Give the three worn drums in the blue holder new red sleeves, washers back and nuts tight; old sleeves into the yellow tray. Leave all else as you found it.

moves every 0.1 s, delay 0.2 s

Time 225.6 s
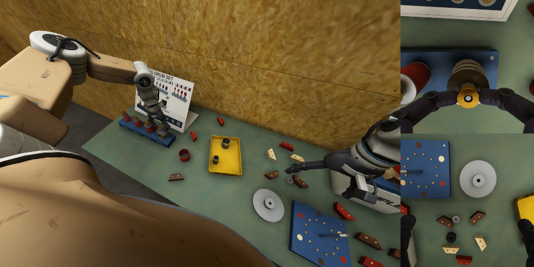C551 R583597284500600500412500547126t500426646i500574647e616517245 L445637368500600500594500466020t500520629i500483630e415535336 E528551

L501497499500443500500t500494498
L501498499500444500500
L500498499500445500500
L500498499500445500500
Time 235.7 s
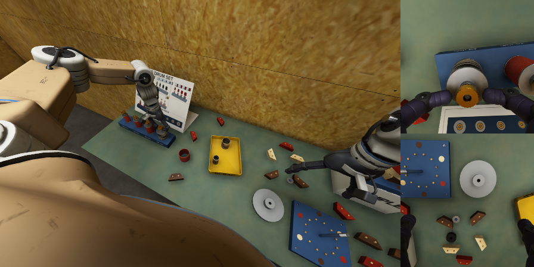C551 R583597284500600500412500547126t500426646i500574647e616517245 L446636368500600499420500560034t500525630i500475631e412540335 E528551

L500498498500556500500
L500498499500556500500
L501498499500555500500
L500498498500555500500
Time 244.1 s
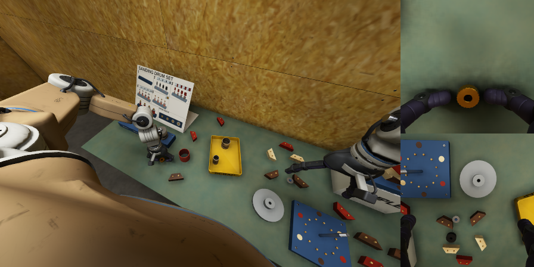C551 R583597284500600500412500547126t500426646i500574647e616518245 L448662334500600500400500508037t500527630i500473631e407556330 E528551

L500458499
L500451499
L500448500
L500452506e496475501
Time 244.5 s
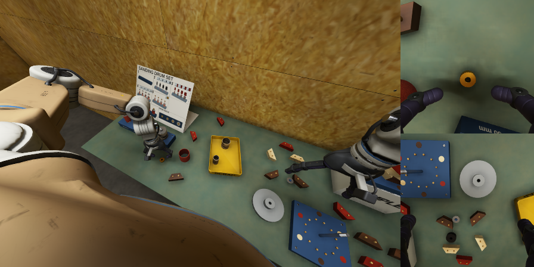C551 R583597284500600500412500547126t500426646i500574647e616518245 L448648334501600500400501508057t500537636i500463637e403550330 E528551

L499461515t500501501e500477502
L498472527e504480504
L497483539e509486506
L497491546
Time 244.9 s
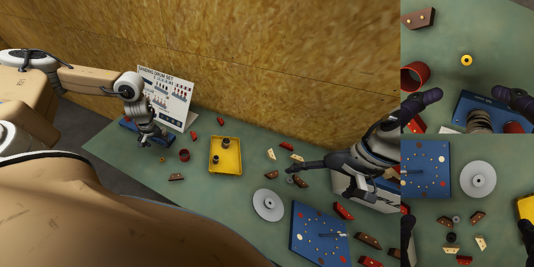C551 R583597284500600500412500547126t500426646i500574647e616518245 L448630339501600500400501508057t500537637i500463638e400540329 E528551

L497496548
L497499543
L497501535
L498507524
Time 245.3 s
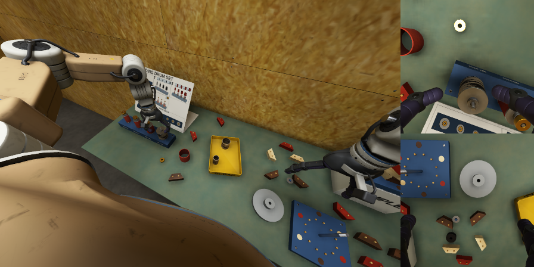C551 R583597284500600500412500547126t500426646i500574647e616518245 L446628359501600499400501508058t500537637i500463638e404536332 E528551

L499517513
L500521504
L500518500
L500510499
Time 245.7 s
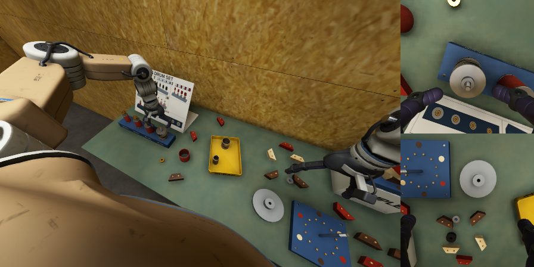C551 R583597284500600500412500547126t500426646i500574647e616518245 L445633368500600499400500508058t500537637i500463638e411538334 E528551

L500504498
hold
hold
hold
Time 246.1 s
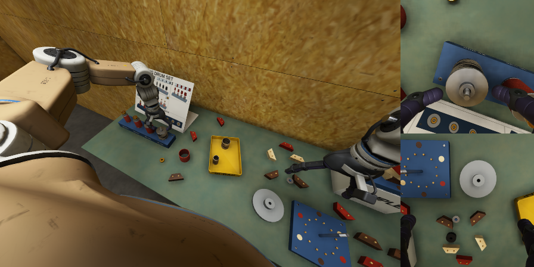C551 R583597284500600500412500547126t500426646i500574647e616518245 L445637368500600500400500508058t500537637i500463638e412541335 E528551

L501503499
L502508499t500498497i500505493
L501506499t500495493
Li500504495
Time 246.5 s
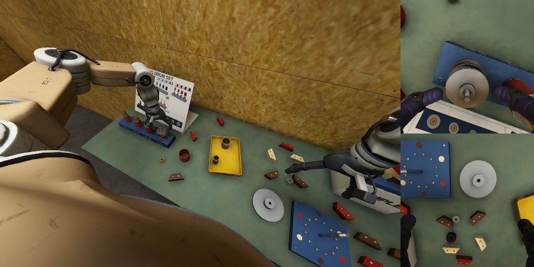C551 R583597284500600500412500547126t500426646i500574647e616518245 L446639369500600500400500508057t500537637i500463637e412542335 E528551

Lt500499499i500504498
L501498498t500501505i500503500
Lt500499504i500505499
hold
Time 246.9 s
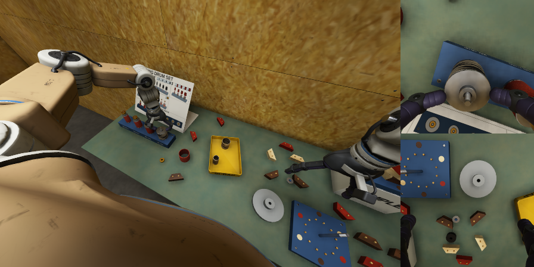C551 R583597284500600500412500547126t500426646i500574647e616518245 L446640369500600500400500508049t500534632i500469631e413543335 E528551

Lt500494496i500506498
L500499498t500494495
hold
Lt500496498
hold
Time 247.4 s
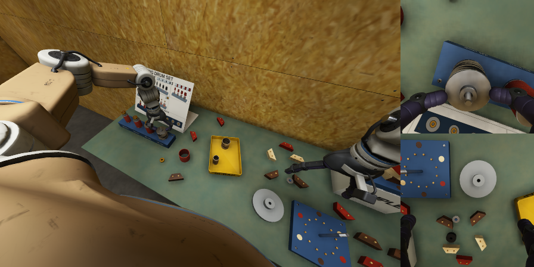C551 R583597284500600500412500547126t500426646i500574647e616518245 L446640369500600500400500508047t500534633i500470631e413543335 E528551

L500498498
L500497498
L500496498
L501495499
L501494499
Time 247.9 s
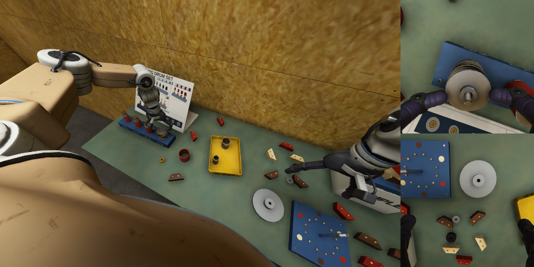C551 R583597284500600500412500547126t500426646i500574647e616518245 L446640369500600500400500508047t500533632i500470631e413543335 E528551

L501492498
L500487498
L500481498
L499476497e498487500
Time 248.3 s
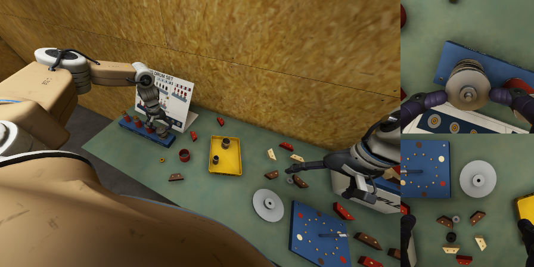C551 R583597284500600500412500547126t500426646i500574647e616518245 L446637369500600500400500508046t500533632i500470631e412542335 E528551

L497475494e495485499
L491481487
L485488478
L478494469
